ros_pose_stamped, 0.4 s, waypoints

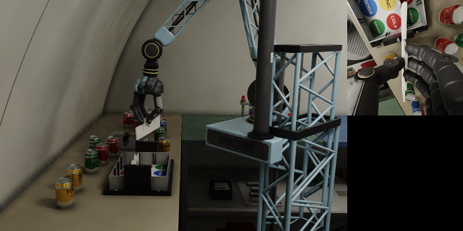R 387 356 1039, 9 5 -99, 88 47 10, 0, tips 0 -11 175, 30 9 177, 0 11 178, -30 7 177. Base. Camera -754 1198 1362, 74 -64 -22, -65 -76 0
pose: {position: {x: 0.3870, y: 0.3563, z: 1.0389}, orientation: {x: 0.514, y: 0.856, z: 0.045, w: 0.025}}
gripper: {position: 0.0000}
thumb: {thumb_x: 0.0000, thumb_y: -0.0114, thumb_z: 0.1751}
index: {index_x: 0.0303, index_y: 0.0090, index_z: 0.1773}
middle: {middle_x: 0.0000, middle_y: 0.0111, middle_z: 0.1781}
ring: {ring_x: -0.0303, ring_y: 0.0073, ring_z: 0.1768}
base: {forward: 0.0000, left: 0.0000, turn_left: 0.000}

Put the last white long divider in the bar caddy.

pose: {position: {x: 0.2458, y: 0.4496, z: 1.0256}, orientation: {x: 0.384, y: 0.922, z: 0.057, w: 0.020}}
thumb: {thumb_x: 0.0000, thumb_y: -0.0044, thumb_z: 0.1721}
index: {index_x: 0.0303, index_y: 0.0047, index_z: 0.1755}
middle: {middle_x: 0.0000, middle_y: 0.0040, middle_z: 0.1751}
ring: {ring_x: -0.0303, ring_y: 0.0054, ring_z: 0.1760}
base: {forward: 0.0001, left: 0.0000, turn_left: 0.000}
